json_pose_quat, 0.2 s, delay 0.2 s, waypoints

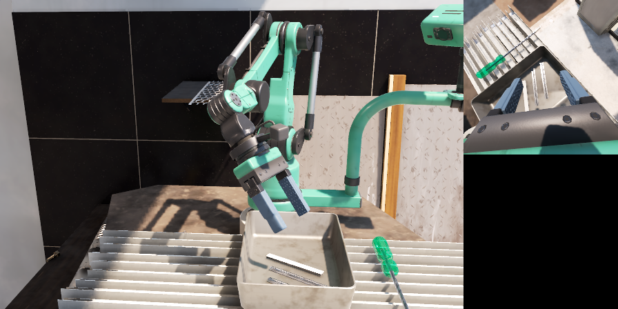R 282 20 1091, 31 53 -78, 86 -50 0, 59. Camera 916 1 1378, -95 -9 -30, -9 100 -1
{"arm": {"position": [0.282, 0.020, 1.091], "rotation": [0.162, -0.819, -0.471, -0.285], "gripper": 0.059}}

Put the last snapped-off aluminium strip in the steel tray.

{"arm": {"position": [0.280, 0.016, 1.107], "rotation": [0.165, -0.819, -0.471, -0.285], "gripper": 0.076}}
